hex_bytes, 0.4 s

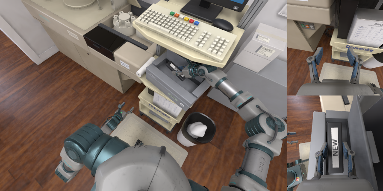R 217 643 542, -42 70 58, 72 -13 68, 44. L -114 944 431, 42 41 81, 89 -1 -46, 72. Base. Camera 1685, 1 87 49, 100 -1 0

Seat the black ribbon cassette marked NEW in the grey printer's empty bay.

72785A86A81A7657FBAF88008008008008008003FE800800800
